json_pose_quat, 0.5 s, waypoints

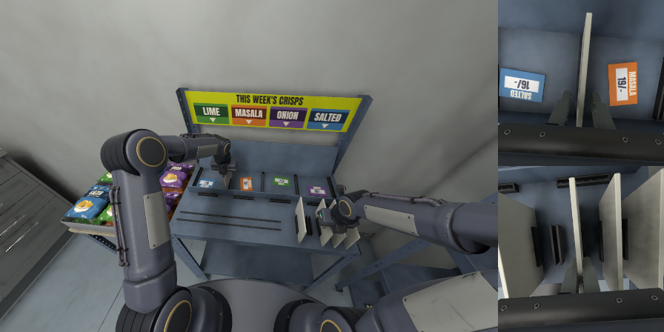R 372 -254 941, 21 0 -98, 0 -100 0, 6. L 587 171 942, 21 -1 -98, -1 -100 0, 30. Base. Camera 54 8 1543, 71 7 -70, 10 -99 0
{"right": {"position": [0.372, -0.254, 0.941], "rotation": [0.000, -0.995, 0.000, -0.104], "gripper": 0.006}, "left": {"position": [0.587, 0.171, 0.942], "rotation": [0.003, 0.995, -0.003, 0.103], "gripper": 0.030}, "base": [0.000, 0.000, 0.000]}

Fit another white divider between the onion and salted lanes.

{"right": {"position": [0.386, -0.250, 0.997], "gripper": 0.000}, "left": {"position": [0.586, 0.165, 0.997], "rotation": [-0.012, 0.995, -0.042, 0.087], "gripper": 0.070}}
